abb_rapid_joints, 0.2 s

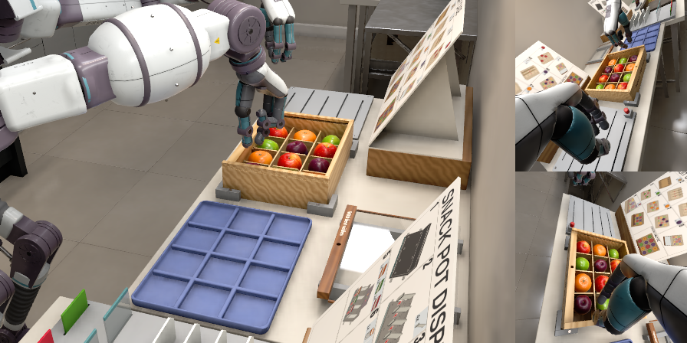R joints 133 26 -89 83 97 -71 -3, 821 27 930, -12 -20 -97, 48 85 -23, 3, tips 21 41 153, 24 75 155, 9 55 93. L joints 98 69 -40 96 96 -79 -22, 745 436 960, 0 0 -100, -71 71 0, 16, tips 22 -40 153, 34 -76 155, 9 -76 154. Torso joints 271. Base. Camera 1154 -966 1459, -27 82 -50, 95 31 -1
T_ROB_R: MoveAbsJ [133.2,26.1,-88.6,83.3,96.8,-71.3,-2.8], vmax, fine, tool0;
T_ROB_R: g_MoveTo 3.5;
T_ROB_R: Set_thumb [21.0,40.9,153.1];
T_ROB_R: Set_index [23.8,75.0,155.0];
T_ROB_R: Set_middle [8.9,54.5,93.3];
T_ROB_L: MoveAbsJ [98.3,68.5,-40.3,96.1,96.0,-79.4,-22.0], vmax, fine, tool0;
T_ROB_L: g_MoveTo 15.6;
T_ROB_L: Set_thumb [21.6,-40.1,152.9];
T_ROB_L: Set_index [33.8,-75.9,154.7];
T_ROB_L: Set_middle [9.0,-76.3,154.5];
Set_torso [271.5];
Set_base [0.0,0.0,0.0];

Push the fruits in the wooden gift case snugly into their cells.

T_ROB_R: MoveAbsJ [133.1,22.3,-90.6,82.3,96.0,-73.0,-0.1], vmax, fine, tool0;
T_ROB_R: g_MoveTo 3.2;
T_ROB_R: Set_thumb [21.6,41.2,152.8];
T_ROB_R: Set_index [23.8,75.3,154.7];
T_ROB_R: Set_middle [8.9,54.5,93.4];
T_ROB_L: MoveAbsJ [98.2,68.5,-40.4,96.2,96.0,-79.2,-22.0], vmax, fine, tool0;
T_ROB_L: Set_thumb [21.6,-40.2,152.9];
T_ROB_L: Set_index [33.8,-75.8,154.7];
T_ROB_L: Set_middle [9.5,-76.9,154.5];
Set_torso [272.4];
Set_base [-0.1,0.0,0.0];
